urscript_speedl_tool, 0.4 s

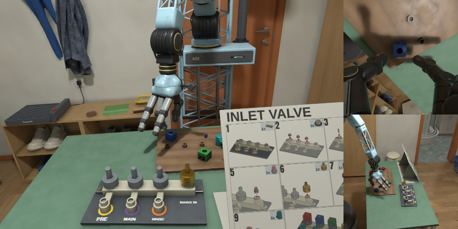R -28 369 755, -3 100 -5, -54 -5 -84, 49, tips 0 -37 176, 30 125 156, 0 35 178, -30 125 157. Base. Camera 458, -2 42 91, 100 6 0

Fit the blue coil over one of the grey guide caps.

speedl(in_tool([0.002, -0.001, 0.012, 0.00, 0.00, 0.00]), a=5)
rq_move(177)
set_thumb([0.000, 0.004, 0.000])
set_index([0.000, 0.000, 0.000])
set_middle([0.000, -0.005, 0.000])
set_ring([0.000, 0.000, 0.000])
set_base([0.000, 0.000, 0.000])
